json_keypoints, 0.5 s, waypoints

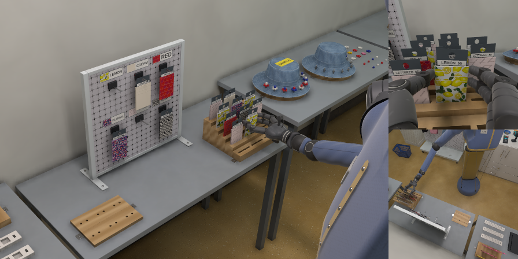R 541 -1038 889, 89 -46 -6, -46 -88 -12, 73, tips 0 -52 176, 15 43 178, -15 44 178. Base. Camera 221 834 2076, 26 -79 -56, -94 -34 5
{"arm": {"points": [434.2, -982.8, 895.6, 562.0, -996.8, 894.2, 519.4, -1078.4, 883.4], "thumb": [0.0, -52.0, 176.2], "index": [15.2, 42.7, 177.9], "middle": [-15.2, 43.6, 177.7]}, "base": [0.0, 0.0, 0.000]}

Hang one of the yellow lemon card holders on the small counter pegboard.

{"arm": {"points": [450.5, -983.6, 979.4, 575.0, -1004.6, 978.0, 538.7, -1073.3, 969.0], "thumb": [0.0, -48.4, 176.8], "index": [15.2, 40.9, 178.2], "middle": [-15.2, 39.9, 177.2]}, "base": [0.3, -0.2, 0.001]}
